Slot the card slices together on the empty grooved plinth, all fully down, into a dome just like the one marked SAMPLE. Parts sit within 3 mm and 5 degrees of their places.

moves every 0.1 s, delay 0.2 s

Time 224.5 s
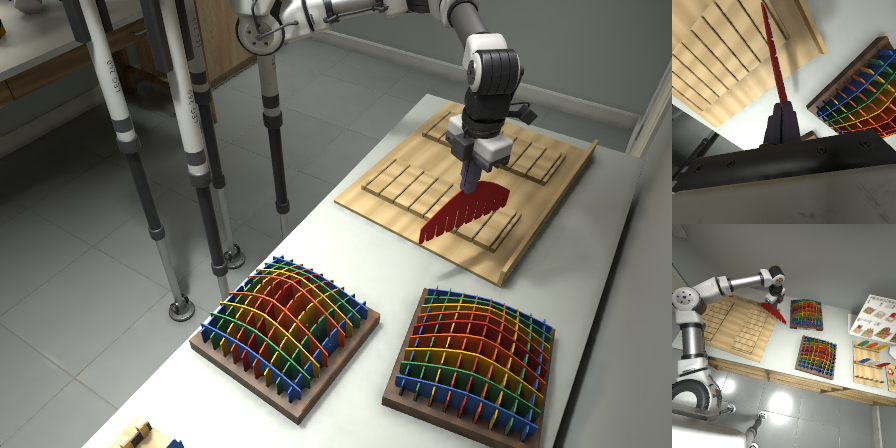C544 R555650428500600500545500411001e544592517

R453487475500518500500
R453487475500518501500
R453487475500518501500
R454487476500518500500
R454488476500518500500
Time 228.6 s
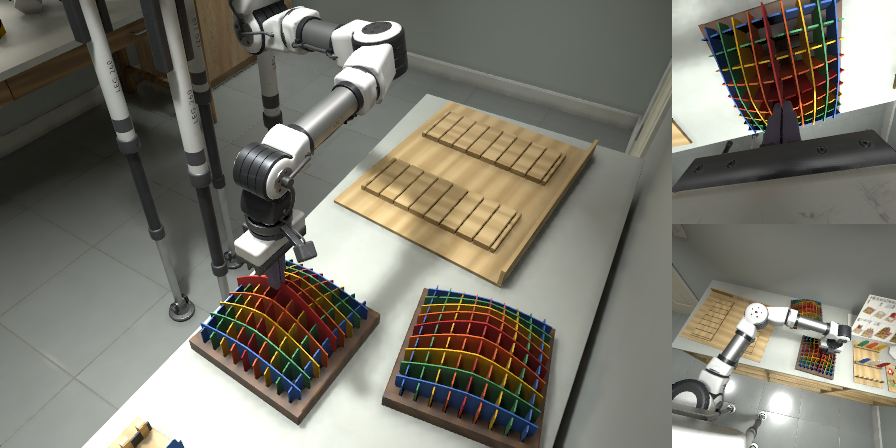C544 R475666385499600499442499418001e519603465

R500504500
hold
hold
R500502500
R500504500500500500510
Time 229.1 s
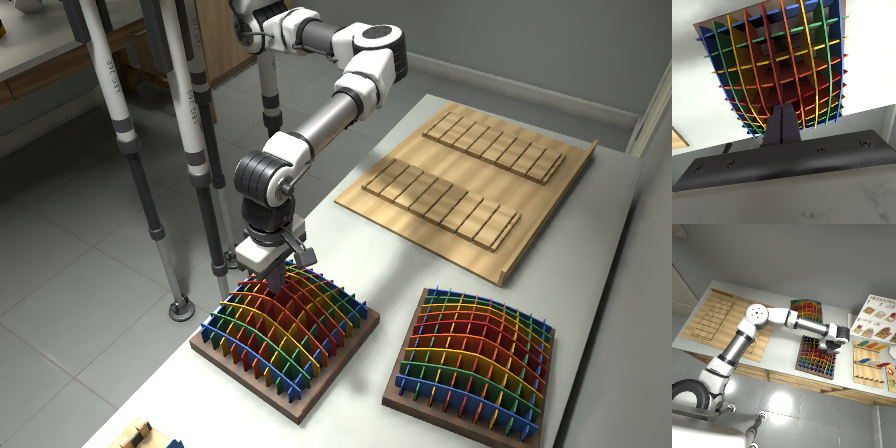C544 R475668385499600499442499418001e519604465

R500503500500500500508
hold
hold
hold
hold
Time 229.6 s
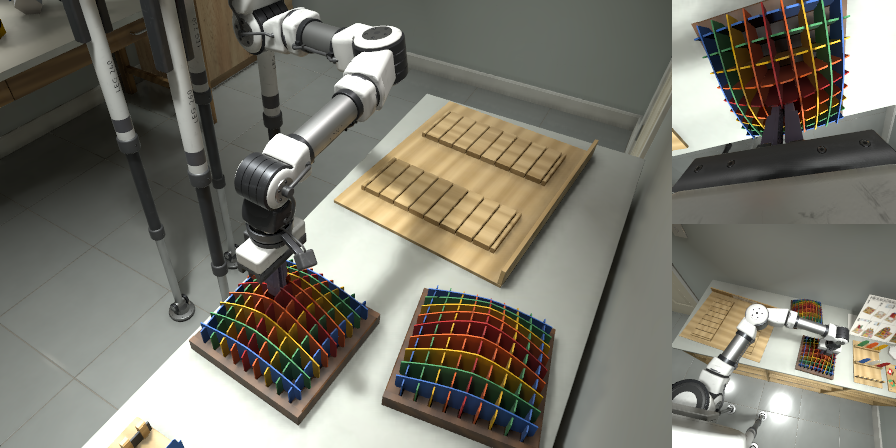C544 R475669385499600499442499418008e519605465

R500494500
R500486500
R501474501
R503465504
R511463514
R519467524500500500540
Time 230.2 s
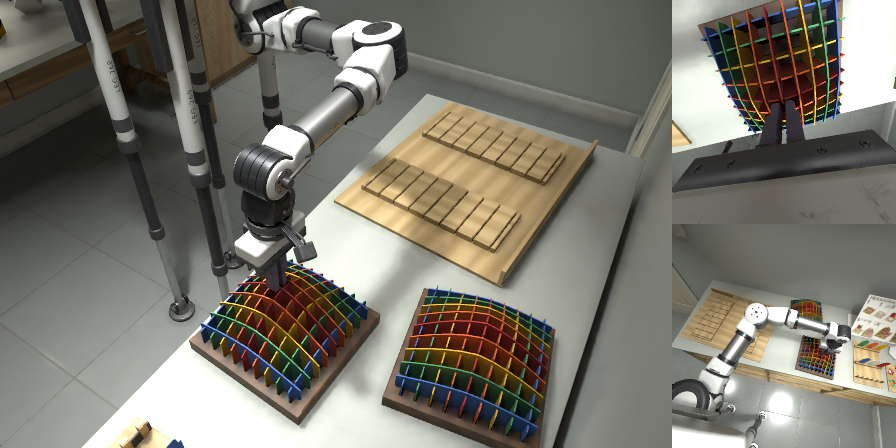C544 R476661386499600499443499418008e519600466

R528477533500500500540
R532486539500500500540
R534491542501500500540
R533492542501500500540
R533493541501500500540
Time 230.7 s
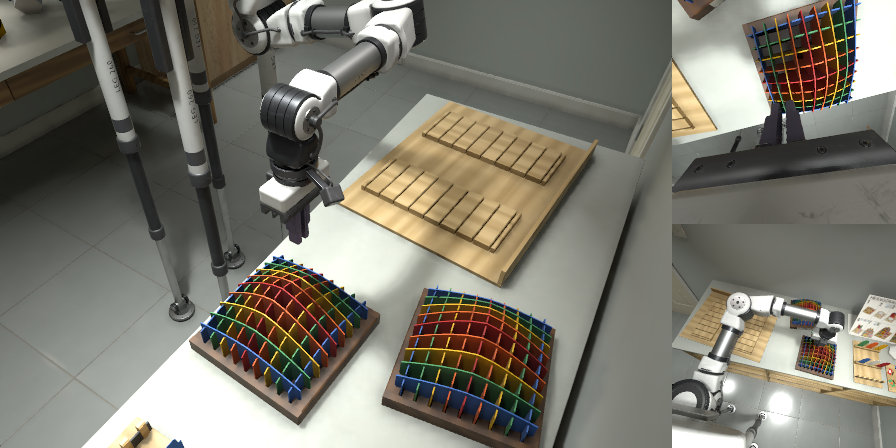C544 R488648401499600498442498418016e532593484

R531493539501500500540
R527493533501500500531
R521495526
R514497517
R509498510
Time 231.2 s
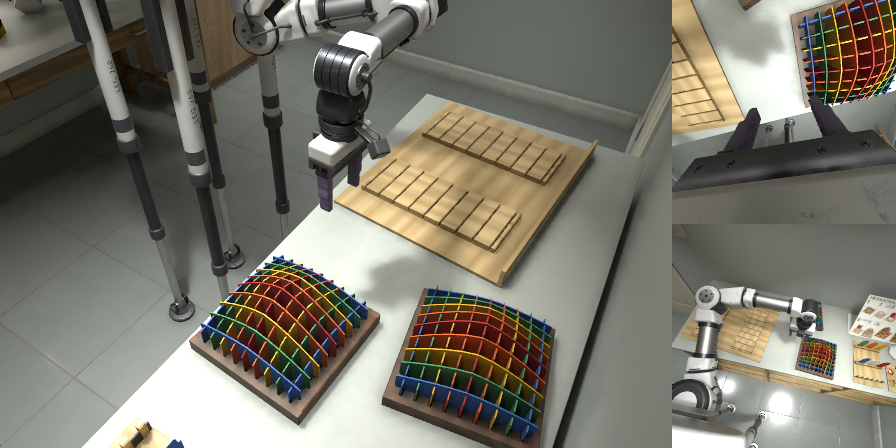C544 R504644421500600499442499418080e541591505

R504499505
hold
R500500500
hold
hold
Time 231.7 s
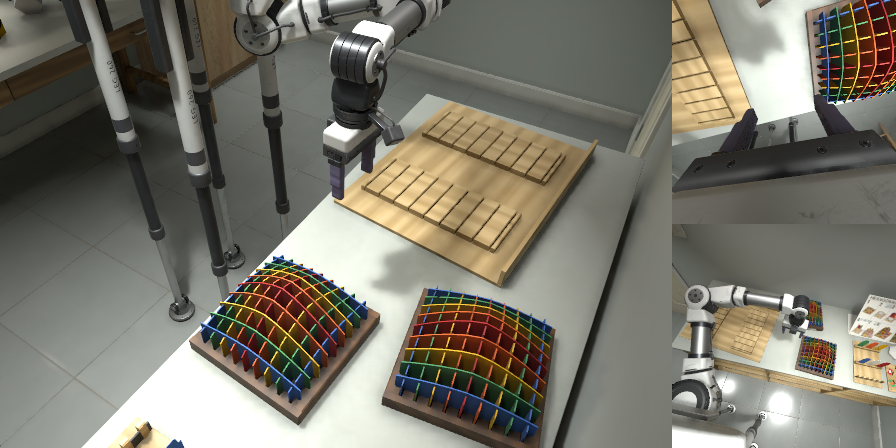C544 R507644425500600499442499418080e542591509

hold
hold
hold
hold
hold
